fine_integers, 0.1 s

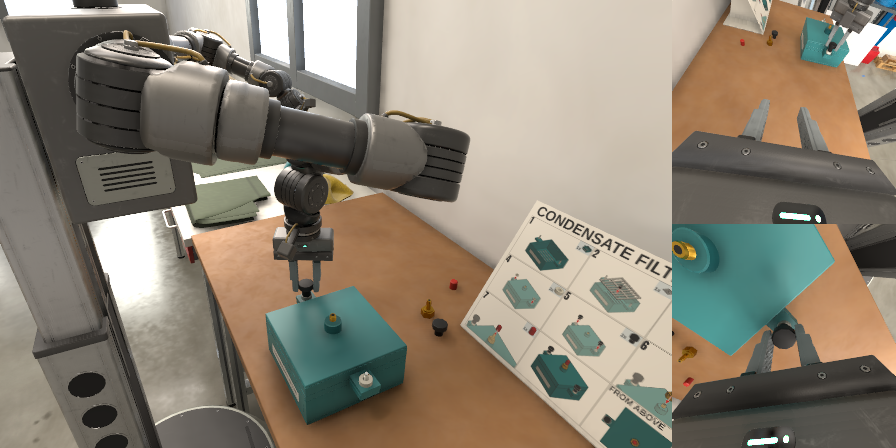R 311 -154 932, 0 0 -100, -89 45 0, 30. L 487 240 1035, -2 -85 -53, -100 1 1, 40. Base. Camera 81 -813 1454, 36 80 -48, 91 -41 0
31077,-15429,93183,-16413,26722,30,3045,48738,23996,103512,15960,-16105,8751,4004,0,0,0

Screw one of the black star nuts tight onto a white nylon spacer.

31078,-15422,93195,-16418,26718,32,4745,48749,24002,103508,15960,-16103,8750,4004,2,0,3
